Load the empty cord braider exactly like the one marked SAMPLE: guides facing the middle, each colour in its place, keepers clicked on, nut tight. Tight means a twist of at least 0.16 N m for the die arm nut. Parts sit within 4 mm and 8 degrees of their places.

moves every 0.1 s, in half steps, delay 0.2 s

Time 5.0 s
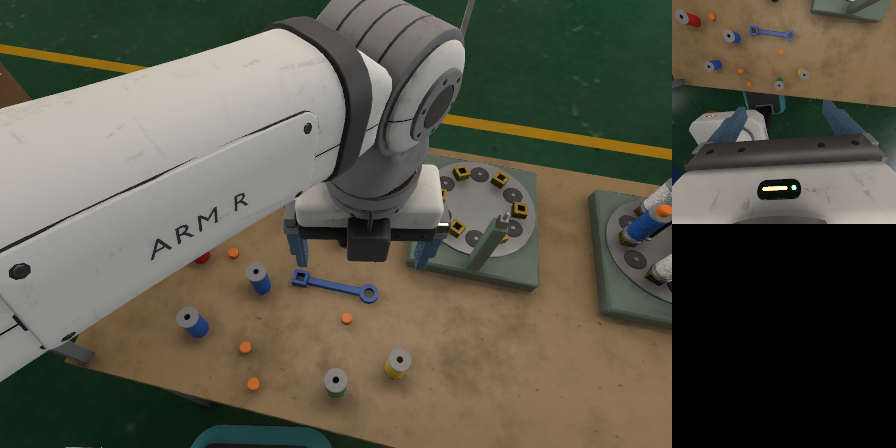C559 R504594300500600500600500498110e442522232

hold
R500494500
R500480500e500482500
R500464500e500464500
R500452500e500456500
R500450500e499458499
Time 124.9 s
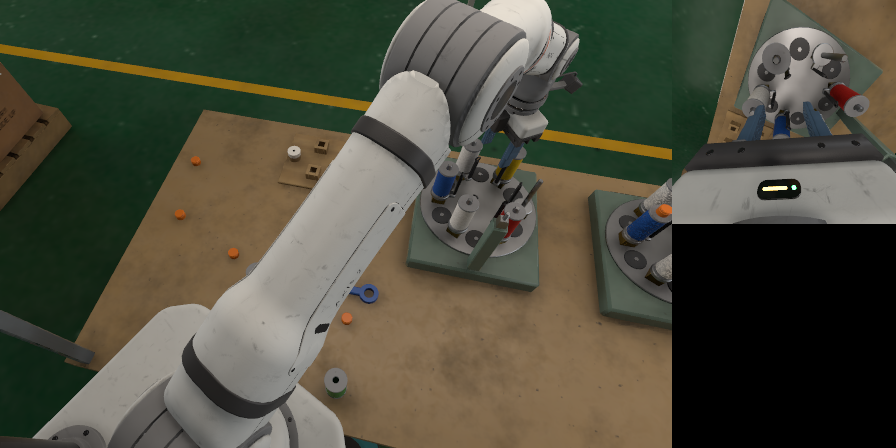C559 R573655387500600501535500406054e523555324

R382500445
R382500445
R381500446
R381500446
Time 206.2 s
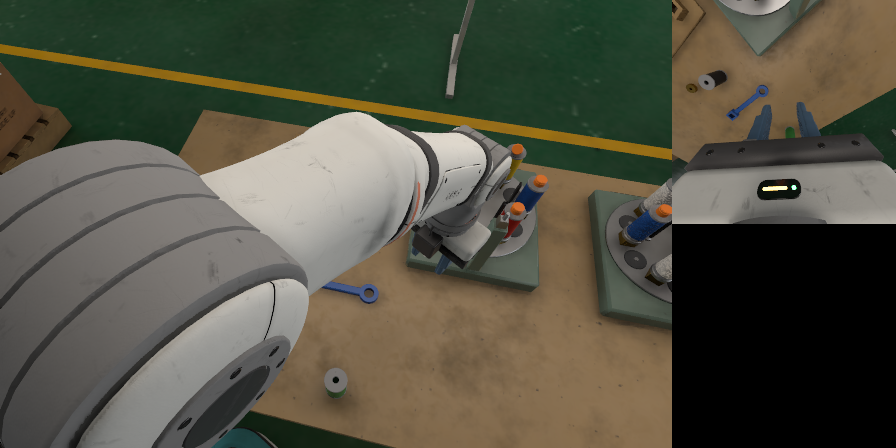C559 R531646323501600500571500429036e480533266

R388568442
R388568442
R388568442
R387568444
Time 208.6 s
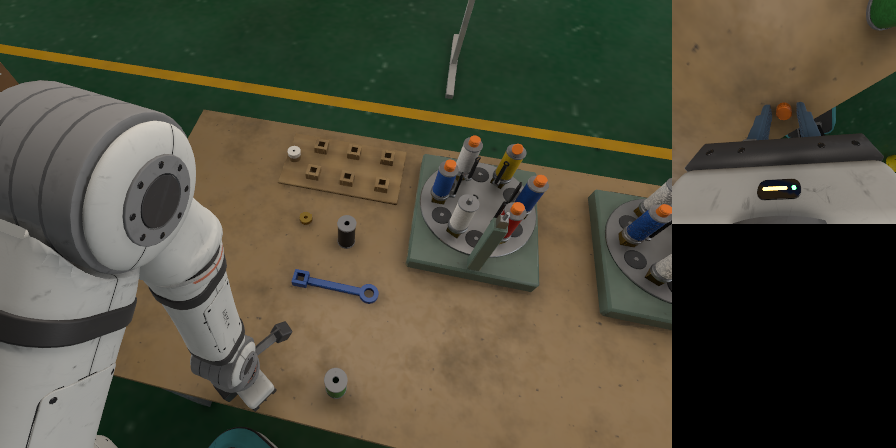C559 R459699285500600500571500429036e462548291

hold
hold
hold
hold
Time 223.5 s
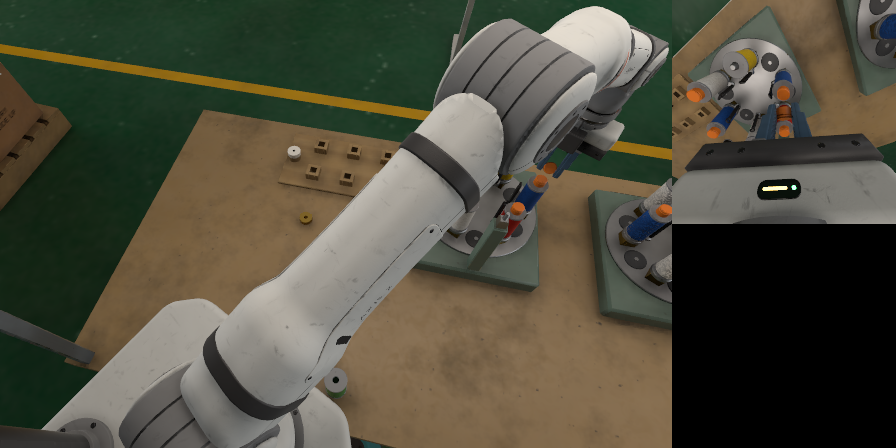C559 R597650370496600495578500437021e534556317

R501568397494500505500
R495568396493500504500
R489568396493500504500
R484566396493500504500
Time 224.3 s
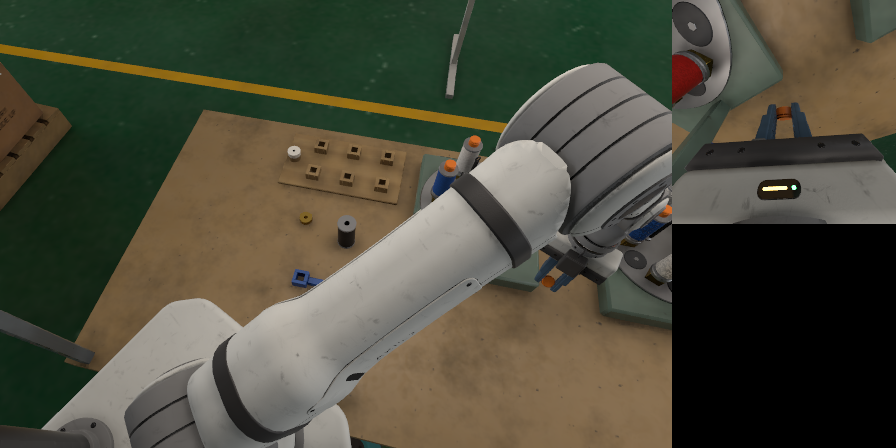C559 R596677328489599487578500437021e544555301

R491560473497500500500
R496546490
R499530499
R500512500
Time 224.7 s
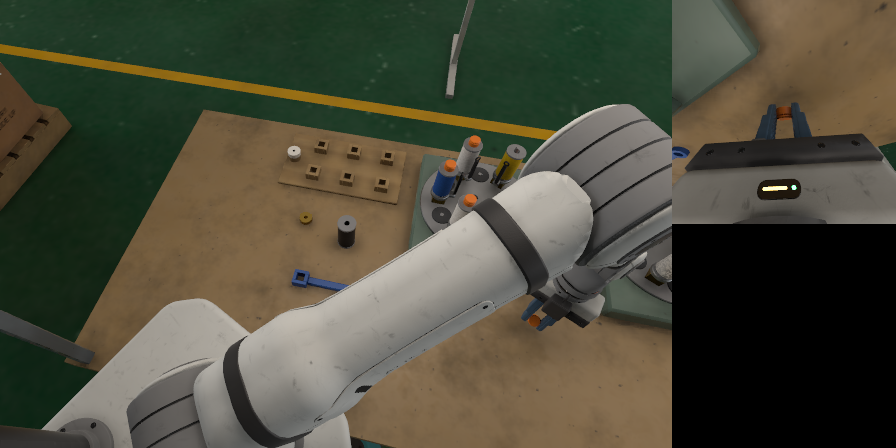C559 R592691314487598484578500437021e549561298

hold
hold
hold
R500506500
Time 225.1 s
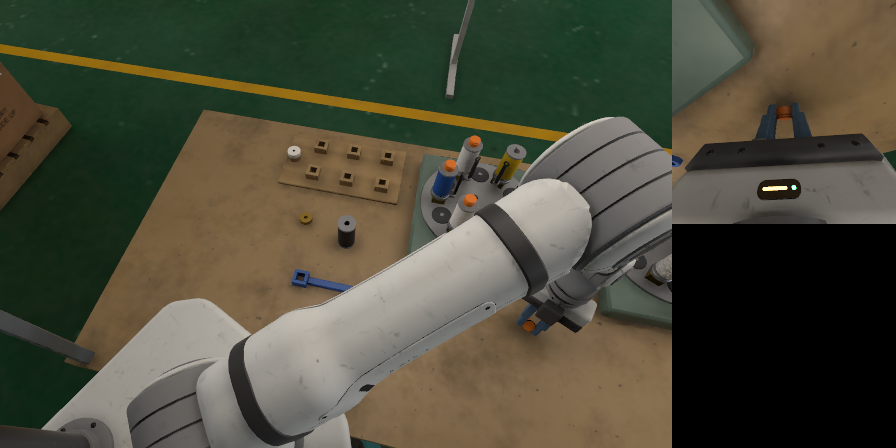C559 R592697313487598484578500437021e550564299

R500512500
R500512500
R500508500500500500519
R500504500
hold
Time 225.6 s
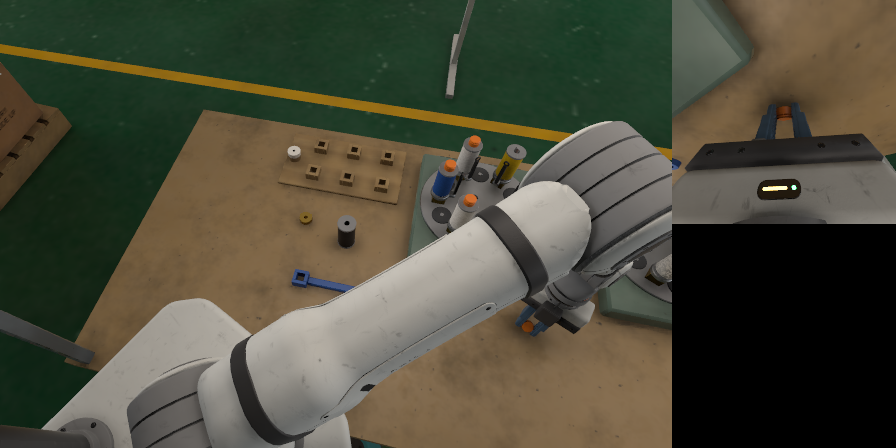C559 R592699313487598484578500437021e551565299

hold
hold
hold
hold
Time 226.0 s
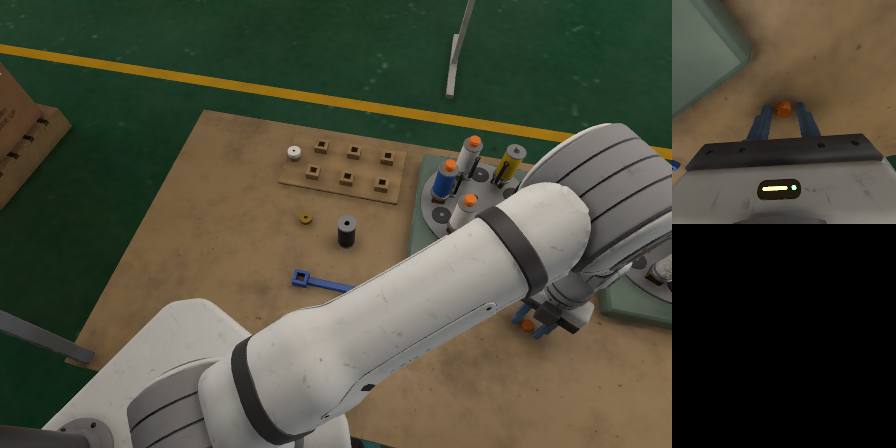C559 R592699313487598484578500437040e551566299

hold
R501502504519498485500
R502500509534498475500
R501498504525500480500
R501498501509500492460
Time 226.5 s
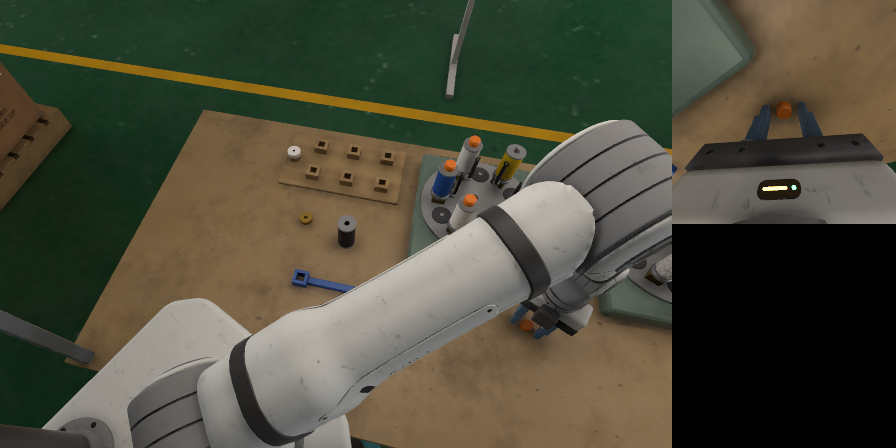C559 R592700314491599489578500438039e551564298

hold
hold
hold
hold
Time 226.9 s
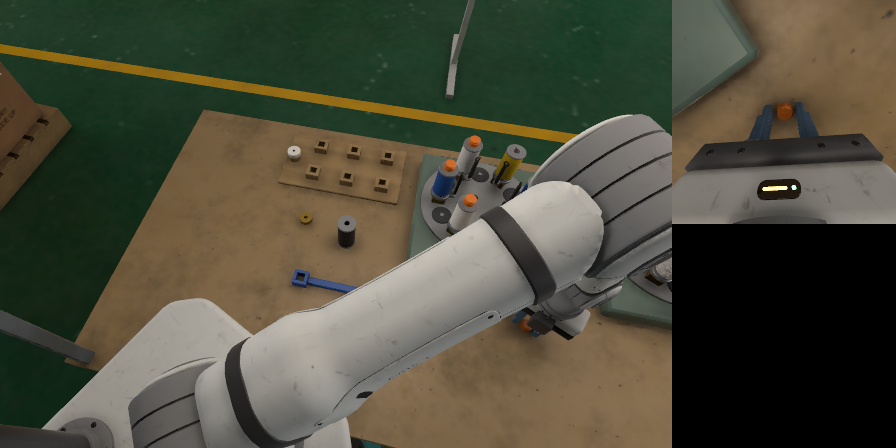C559 R592699314500600500578500438028e550560295

hold
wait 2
R500478500
R498454504
R499426520
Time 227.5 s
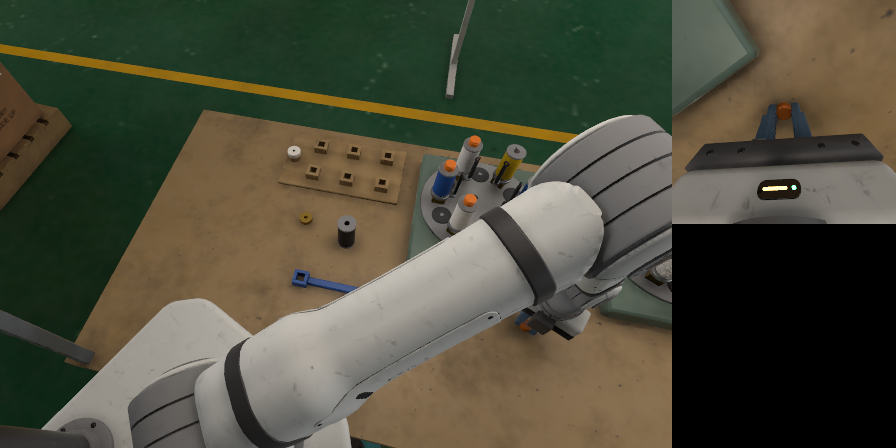C559 R592699314500600500578500438021e550560295

R500408538
R498398564
R497398583
R498398596
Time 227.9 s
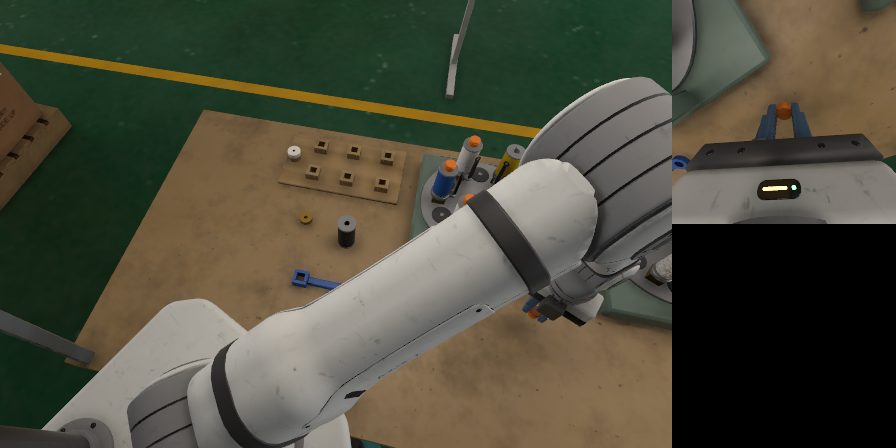C559 R592685319500600500578500438021e544550295

R498398599
R498400599
R498410599
R499438600
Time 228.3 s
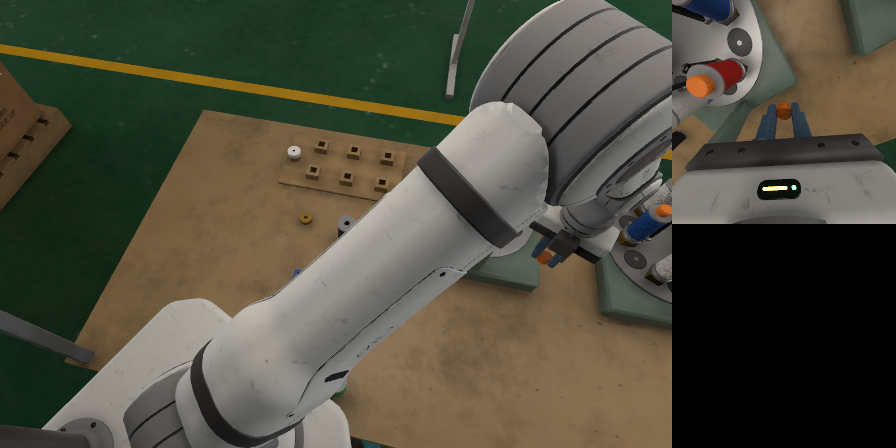C559 R592663338500600500578500438021e534541301

R499468600
R499488600
R498498599
R498502599
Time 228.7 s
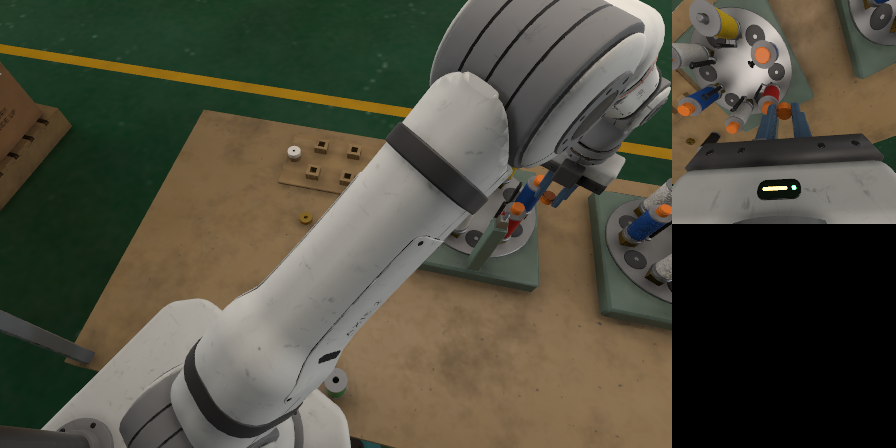C559 R591649360500600499578500438021e529543309

R498504599
R498518593
R499532585
R498536561
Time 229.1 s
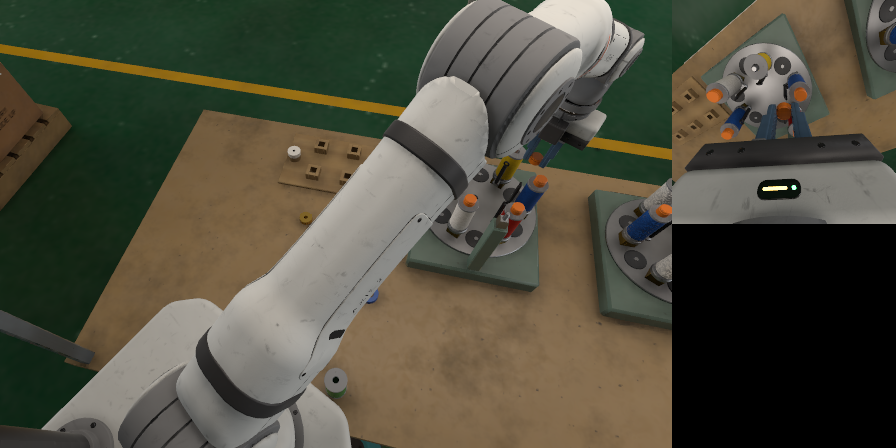C559 R591649381500600499578500438021e530555321

R500528538
R501514516
hold
hold
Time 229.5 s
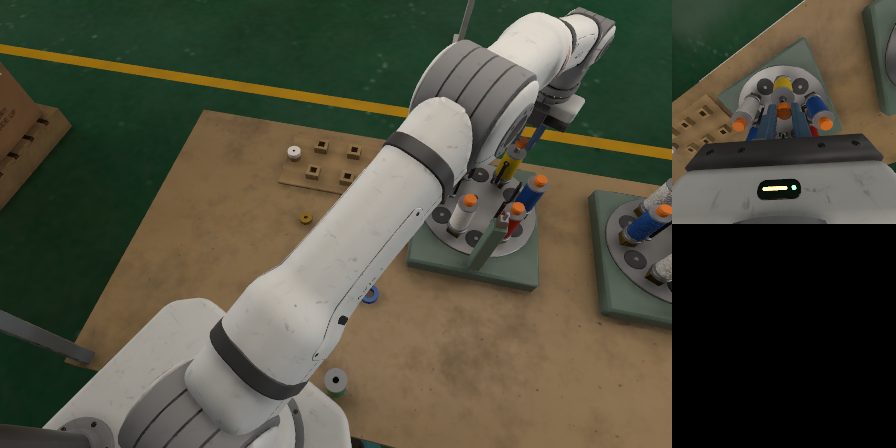C559 R591655395500600499578500438021e531570329

hold
R500504500
R501508499
R501510499
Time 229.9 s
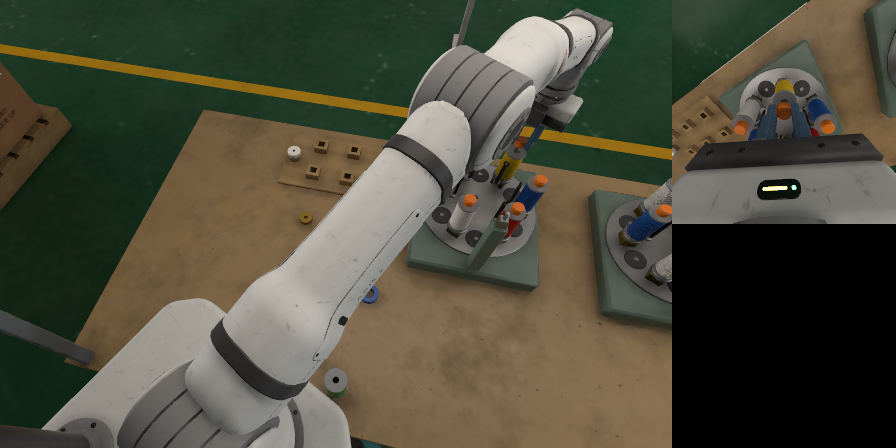C559 R591656396500600500578500438021e531570329

R500514497
R499524499
R500530500
R500522500
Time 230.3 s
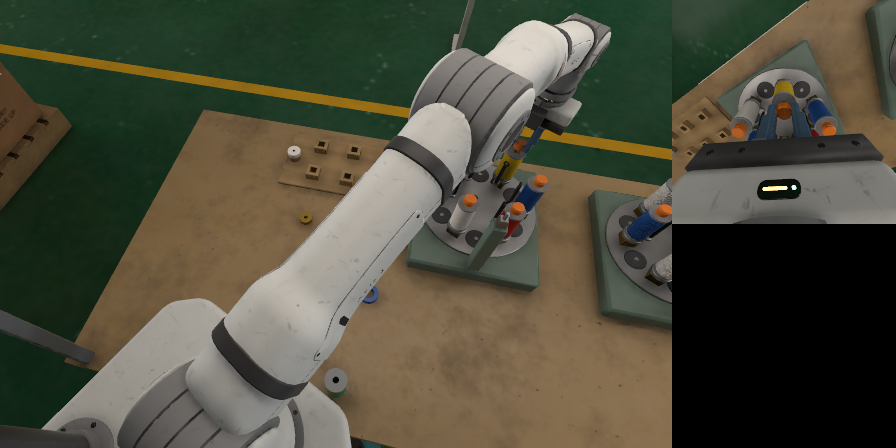C559 R591658395500600500578500438021e532571329

hold
hold
R499510499
R499500499
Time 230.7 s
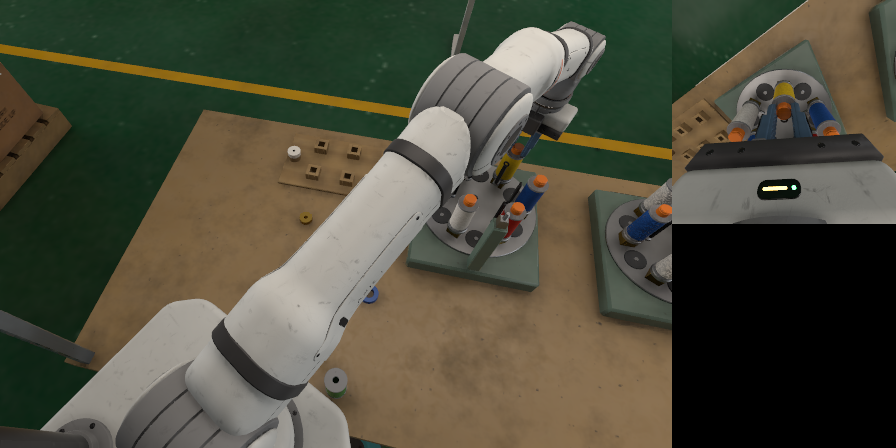C559 R591661396500600500578500438021e532573330

R499488499
R500486500
hold
hold
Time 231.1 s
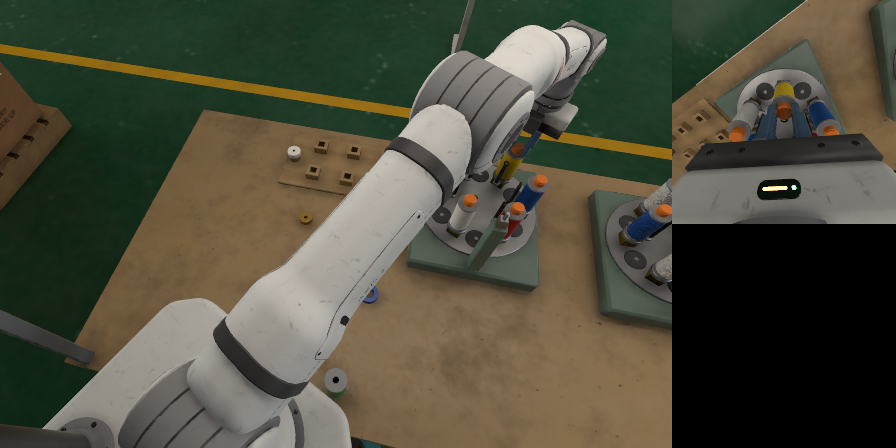C559 R591660396500600500578500438021e532572330

hold
hold
R499504499
R499510499500502500516
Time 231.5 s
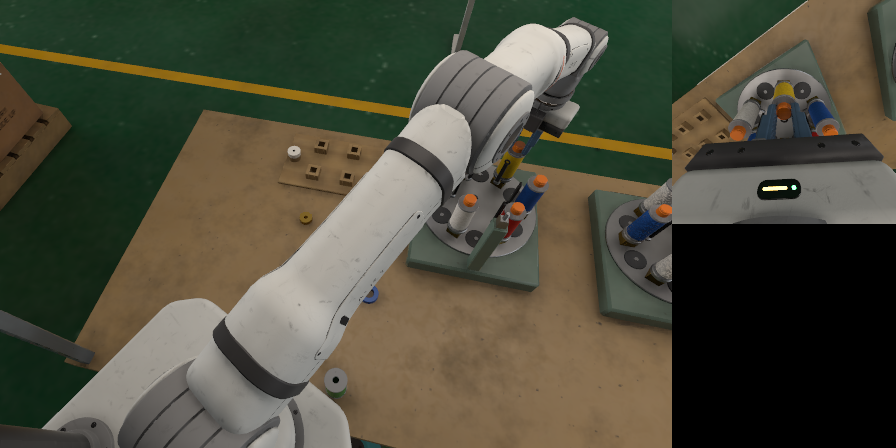C559 R591659396500600500578500438021e532572330

R500508500
R500502500
hold
hold
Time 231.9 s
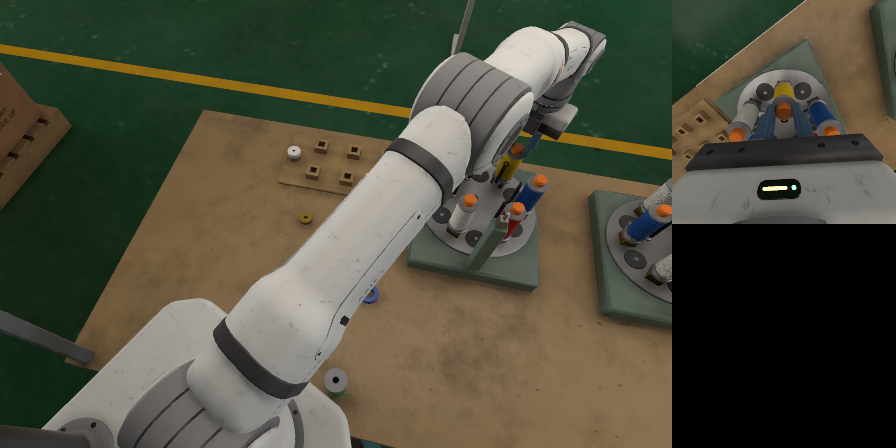C559 R591661396500600500578500437025e532573330

hold
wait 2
R500484500
R499470499
R497466497
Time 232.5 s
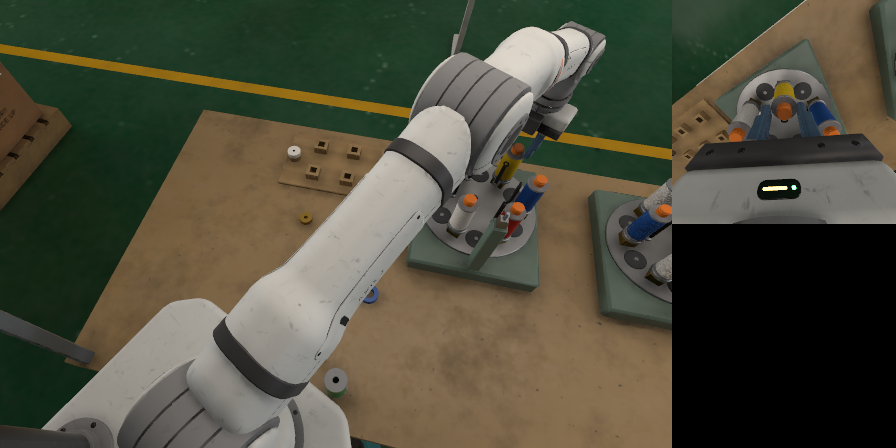C559 R591661395500600500578500437037e532573330

R489472494500502500500
R470482484500508500500
R445492472500516500500
R419496458500522500500
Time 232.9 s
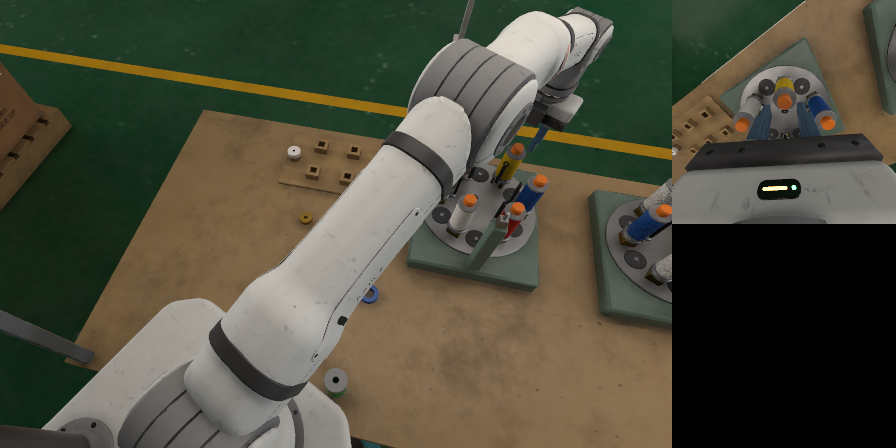C559 R589654395500600500577500436037e531568329

R400498450500528500511
R391500445500530500500
R389500444500530500500
R390500441500532500500
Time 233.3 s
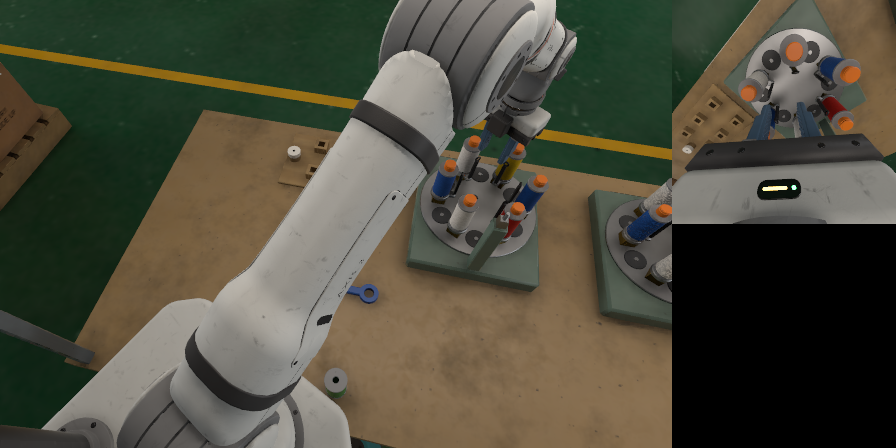C559 R571654385500600500564500423037e522550324

R388500442500532503500
R389500444500532503500
R391504445499530501500
R389518444499530501500
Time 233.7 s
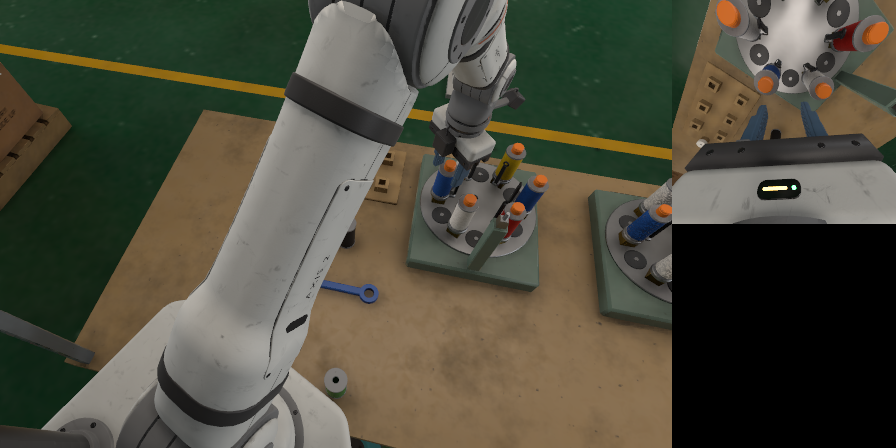C559 R547654373500600501545500410048e509534317

R389534444499530501500
R392550444500532500500
R392562444500532500500
R389568444500530503500
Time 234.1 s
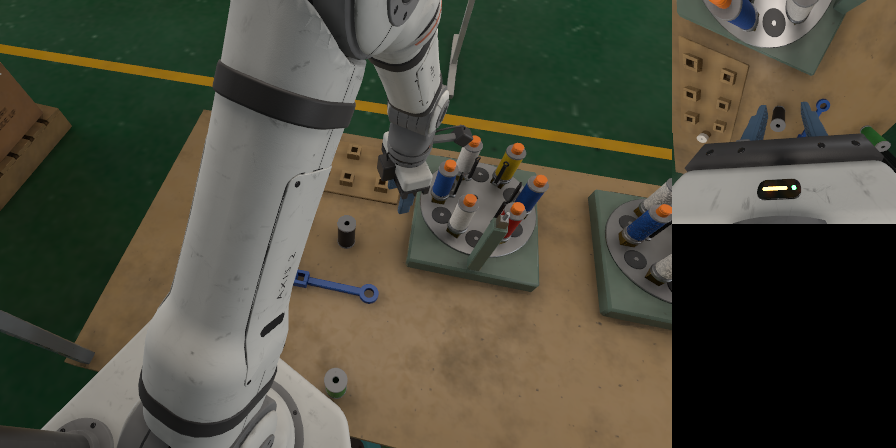C559 R524659361501600500523500403048e498525313

R389568444500530503500
R391568445500532500500
R394568445500530500500
R403566450500528503500
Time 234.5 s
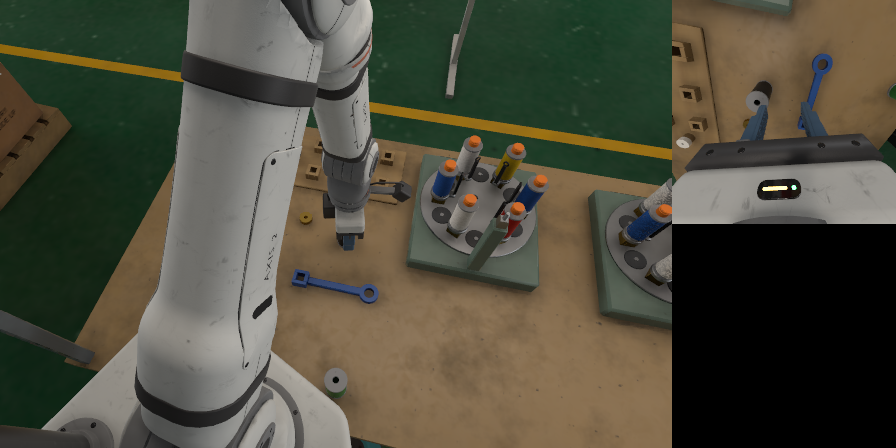C559 R500674349501600500500500400048e491526318

R420562459500524503500
R448546472500516500500
R471528486500508500500
R489512497
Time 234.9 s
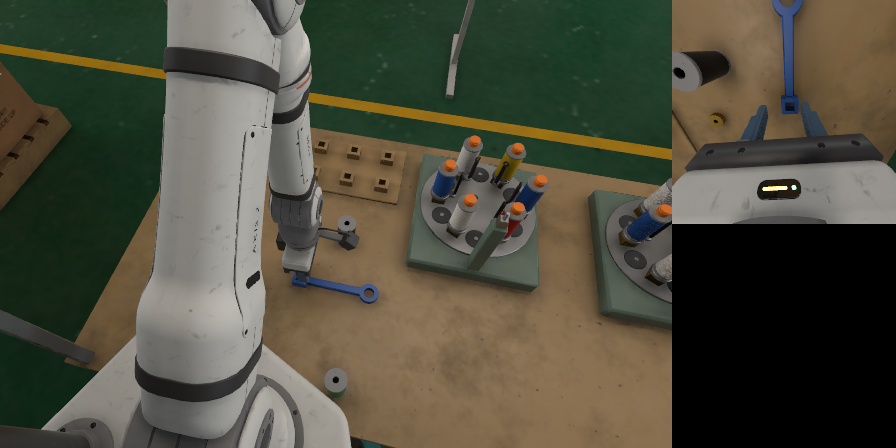C559 R481688339500600500481500402048e481535331

hold
R500500500
hold
R500502500
